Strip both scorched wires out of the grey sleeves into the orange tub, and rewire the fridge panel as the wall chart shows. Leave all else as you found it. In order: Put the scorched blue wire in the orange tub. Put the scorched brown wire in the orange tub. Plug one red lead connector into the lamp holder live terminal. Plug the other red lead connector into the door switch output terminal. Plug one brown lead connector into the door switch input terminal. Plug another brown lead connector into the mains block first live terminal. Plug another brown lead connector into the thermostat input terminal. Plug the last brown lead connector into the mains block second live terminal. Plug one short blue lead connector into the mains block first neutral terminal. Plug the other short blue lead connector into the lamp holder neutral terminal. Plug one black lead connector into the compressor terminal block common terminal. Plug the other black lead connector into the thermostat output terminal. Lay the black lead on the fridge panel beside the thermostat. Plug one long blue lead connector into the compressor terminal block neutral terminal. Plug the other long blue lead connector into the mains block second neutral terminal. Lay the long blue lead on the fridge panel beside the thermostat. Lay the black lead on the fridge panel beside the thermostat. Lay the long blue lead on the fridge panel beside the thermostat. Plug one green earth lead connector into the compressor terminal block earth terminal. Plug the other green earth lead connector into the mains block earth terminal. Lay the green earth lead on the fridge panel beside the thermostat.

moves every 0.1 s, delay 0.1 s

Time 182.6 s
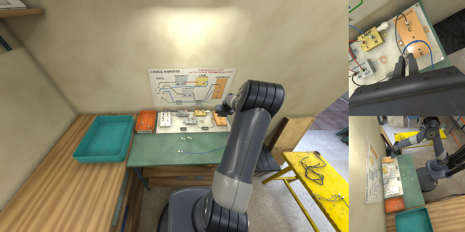C545 R588654405503589546600501491010e562550316 E500545

R523526522513488499500
R514522518508493500500
R506518513503498500500
R502510506
R500503501
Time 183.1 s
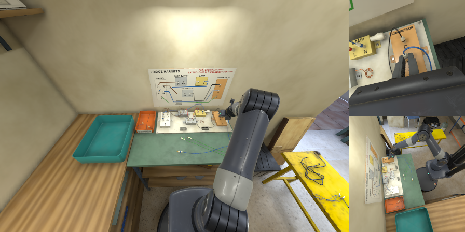C545 R595664414498582557600501503010e569560322 E500545

hold
hold
hold
hold
hold
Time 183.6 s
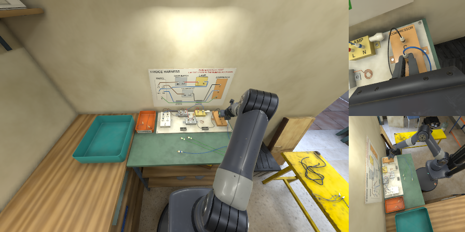C545 R595665414498582557600501502010e569561323 E500545

R500499498
hold
hold
hold
R499501500503500499500
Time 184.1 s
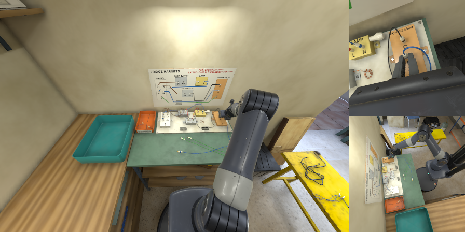C545 R595665414498582557600501502010e569561323 E500545

R500503500505500499500
R500504499504500499500
R500505499
R500504499
R500505499
